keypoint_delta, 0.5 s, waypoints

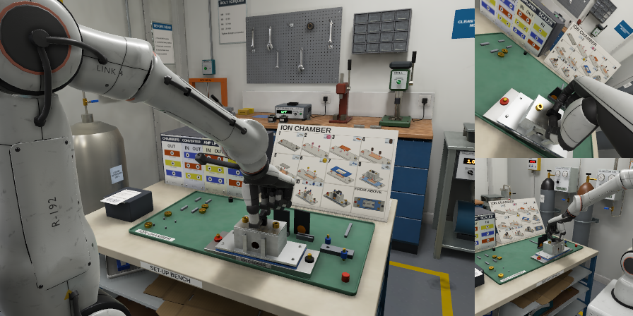R 51 396 781, 2 100 3, 45 -3 89, 0, tips 24 51 155, 26 80 157, 9 64 89, -15 61 79, -31 60 72. Base. Camera 491, -1 27 96, 100 3 0

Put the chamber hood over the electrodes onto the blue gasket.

R500502500t502508496i502491495m500499500r500501500l501500500 B500500500
